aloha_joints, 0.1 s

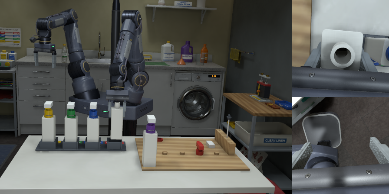R joints -2 -10 6 111 -19 82 11, 307 -260 356, 0 0 -100, 0 -100 0, 110. L joints -45 27 -55 124 -18 20 40, 426 268 173, 30 17 -94, 50 -87 0, 56. Torso joints 578. Base. Camera 1868 1034 635, -90 -38 -22, -40 91 5
[-0.794, 0.475, -0.964, 2.160, -0.308, 0.342, 0.697, 0.51, -0.035, -0.172, 0.102, 1.934, -0.333, 1.437, 0.191, 1.00, 0.578, 0.000, 0.000, 0.000]

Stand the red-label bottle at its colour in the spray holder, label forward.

[-0.816, 0.492, -0.958, 2.164, -0.297, 0.340, 0.719, 0.46, -0.035, -0.172, 0.102, 1.934, -0.332, 1.437, 0.190, 1.00, 0.578, 0.000, 0.000, 0.000]
